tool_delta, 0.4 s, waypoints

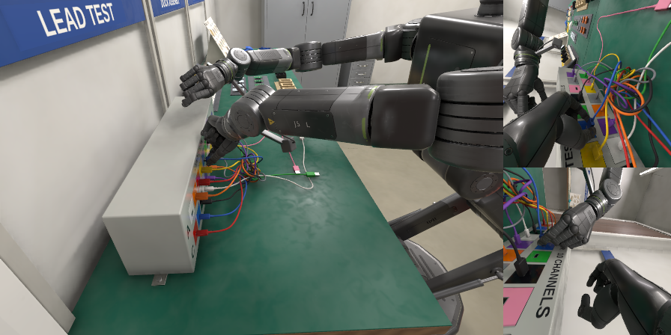R -180 236 624, -83 42 -37, 21 -37 -90, 6, tips 17 32 106, 18 62 108, 6 43 74, -10 40 66, -21 39 59. L -105 336 537, -61 79 0, 3 3 -100, 3, tips 17 -34 124, 16 -59 125, 6 -45 63, -10 -43 56, -22 -42 51. Base. Camera 431, -1 56 83, 100 2 0

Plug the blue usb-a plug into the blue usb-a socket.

R500500501500500500499t500499500i500500500m500500500r500500500l500500500 L499499500500499499497t500500500i500500500m500501501r500501500l501500501 B500500500
